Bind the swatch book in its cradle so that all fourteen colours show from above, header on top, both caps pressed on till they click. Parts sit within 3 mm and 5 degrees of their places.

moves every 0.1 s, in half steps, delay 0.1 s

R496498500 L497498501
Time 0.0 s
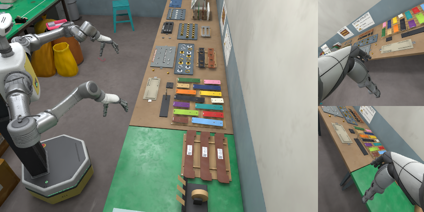C544 R433735488500600500591500541104t509490633i525612635m507613635r489613631e360682403 L406720622500600500409500459104t509510633i525388635m506387635r489387631e323697674

R496502500 L497504501
R497514501e503524502 L497516501e501518498
R497526501e503536502 L497526501e501530498
R498526499e503534502 L497526501e501530498
R498510499 L497512501e500514500
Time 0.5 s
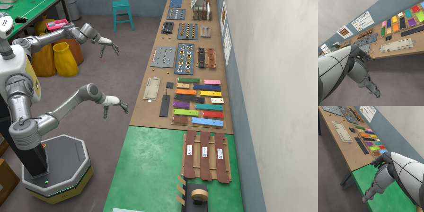C544 R433740488500600500591500541104t509490633i525612635m507613635r489613631e360687403 L406725622500600500409500459104t509510633i525388635m506387635r489387631e323701674

R496500500 Le500504500
hold
hold
hold
hold
B502501497
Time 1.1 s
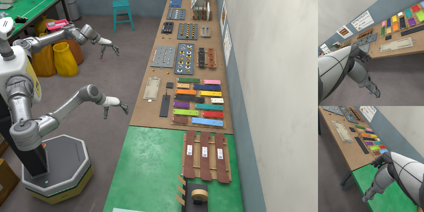C544 R433741488500600500591500541104t509490633i525612635m507613635r489613631e360687403 L406725622500600500409500459104t509510633i525388635m506387635r489387631e323702674

B505502491
B510504483
B514506475
B519508467
B523510459
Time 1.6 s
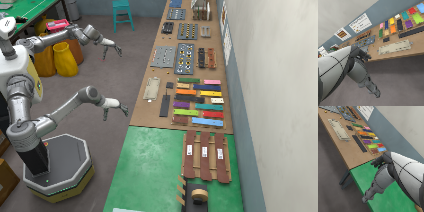C544 R434741482500600500594500535104t509490633i525612635m507613635r489613631e355687401 L415725618500600500406500465104t509510633i525388635m506387635r489387631e338702674

B527512452
B530513447
B534513441
B537514435
B540516430
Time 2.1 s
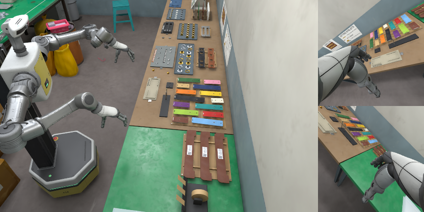C544 R433740466500600500598500519104t509490633i525612635m507613635r489613631e343687400 L438725603500600500402500481104t509510633i525388635m506387635r489387631e370702672

B542517426
B544517422
B546517420
B548518418
B548518416
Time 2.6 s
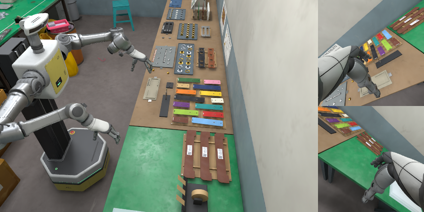C544 R427740439500600500600500491104t509490633i525612635m507613635r489613631e321687401 L470725570500600500400500509104t509510633i525388635m506387635r489387631e423702655

B548518416
B548518416
B547518418
B546517419
B545516422
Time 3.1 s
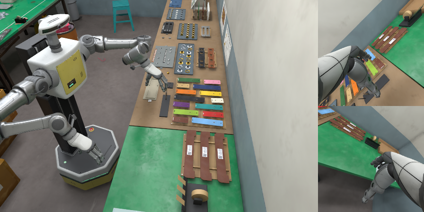C544 R410740411500600500590500457104t509490633i525612635m507613635r489613631e295687412 L494725519500600500410500543104t509510633i525388635m506387635r489387631e483702611

B543516425
L499498502 B540516430
B537515435
B535514439
B531512446
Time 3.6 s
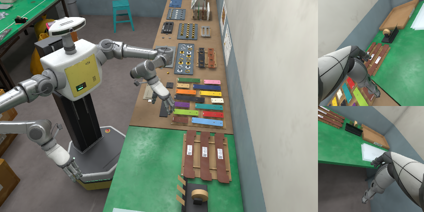C544 R390740394500600500576500435104t509490633i525612635m507613635r489613631e280687425 L500725476500600500424500565104t509510633i525388635m506387635r489387631e513701569

B527511452
B523510459
B519508466
B515506474
B510505481
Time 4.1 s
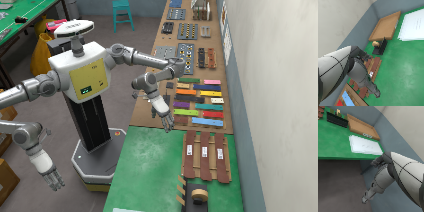C544 R376741387500600500565500424104t509490633i525612635m507613635r489613631e274687434 L498725450500600500435500576104t509510633i525388635m506387635r489387631e525701542

B506503489
hold
hold
hold
hold
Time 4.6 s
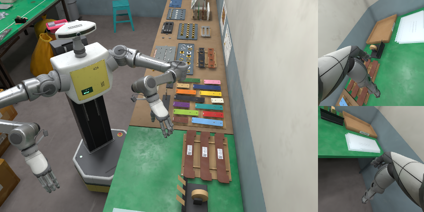C544 R374740386500600500562500422104t509490633i525612635m507613635r489613631e273687435 L497725446500600500438500578104t509510633i525388635m506387635r489387631e526701539

hold
hold
Li498500500m499514500r500505501
Li495500500m498542489r499529498
Li493500500m500559463r499563474
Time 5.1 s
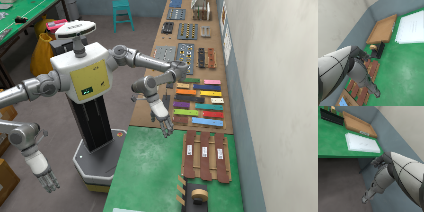C544 R374741386500600500562500422104t509490633i525612635m507613635r489613631e273687435 L497725445500600500438500578101t509510633i524388635m506398635r489391632e526702539

Li494500500m501545449r500560447
Lm502519461r504532450
hold
Lm500501495r500501492
Lr500499494
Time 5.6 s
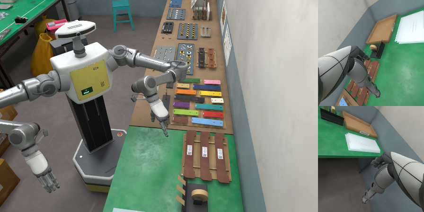C544 R374741386500600500562500422104t509490633i525612635m507613635r489613631e273687435 L497725445500600500438500578074t509510633i517388634m506452582r489457577e526702539

hold
hold
L503494499497502498500
L504488493493506496500
L507482485485510493500
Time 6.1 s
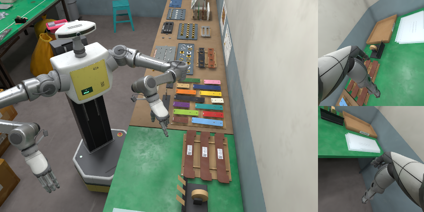C544 R374741386500600500562500422104t509490633i525612635m507613635r489613631e273687435 L498724445501600499438502579073t509510633i517388634m506453580r489456571e526701539

L511474479480514487500e504496509
L512464472475518484500e507490519
L513450468469524478500e508492521
L509440466464530471500e509492527
L506432468462534462500e509488527
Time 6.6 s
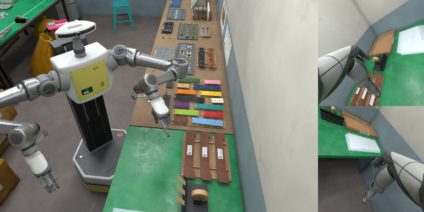C544 R374741386500600500562500422104t509490633i525612635m507613635r489613631e273687435 L500716437512597479452524584074t509510633i517388634m506453580r489456571e528700542

Re502508497 L503428473461538457500e509488534
L503436483465540457500e511488542
L508454495472540459500e513484555
L507472507476540459500e515480563
L504488519482544458500e512480571
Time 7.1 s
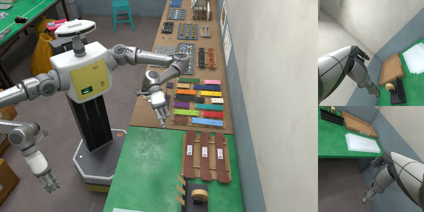C544 R374741386500600500562500422104t509490633i525612635m507613635r489613631e273687435 L503699429533574442503561579074t509510633i517388634m506453580r489456571e531694556

L497500531486548454500e508476574
L493522545495550452500e504474573
L488542561503552450500e502472579
L488562575511554452500e499470582
L494584593520556456500
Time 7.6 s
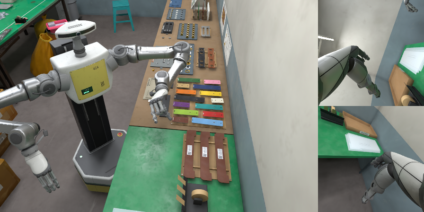C544 R374741386500600500562500422104t509490633i525612635m507613635r489613631e273687435 L501703439531556423562550561074t509510633i517388634m506453580r489456571e532686577

L503600613530554462500
L509608633538550469500e484464579
L516610649543546473500e480466577
L522612665549544479500e477468571
L523602675553540483500e476470565
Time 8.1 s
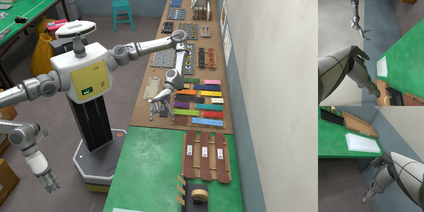C544 R374740386500600500563500422104t509490633i525612635m507613635r489613631e273687435 L502731473516570431594511532074t509510633i517388634m506453580r489456571e527678599

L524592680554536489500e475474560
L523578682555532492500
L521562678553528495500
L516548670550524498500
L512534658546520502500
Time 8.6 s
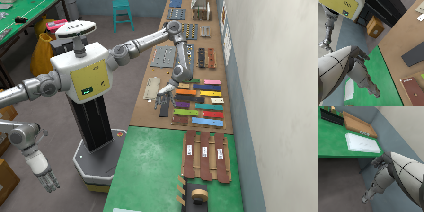C544 R374740386500600500562500422104t509490633i525612635m507613635r489613631e273687435 L507754521507593464600494503074t509510633i517388634m506453580r489456571e519673616

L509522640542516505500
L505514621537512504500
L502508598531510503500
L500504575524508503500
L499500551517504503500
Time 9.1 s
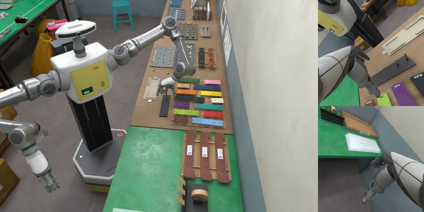C544 R374740386500600500562500422104t509490633i525612635m507613635r489613631e273688435 L509759555501600494599498489074t509510633i517388634m506453580r489456571e514670624

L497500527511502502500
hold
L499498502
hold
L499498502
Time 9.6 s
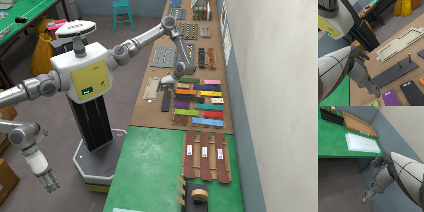C544 R374740386500600500562500422104t509490633i525612635m507613635r489613631e273688435 L509759560500600500599500487074t509510633i516388634m506453580r489456571e513670625

hold
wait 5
L491506499t501496500i500506501
L486516496t501493501i500510501
L489524495t502491501i500511501
L494526499t502491500i500510500e512502481
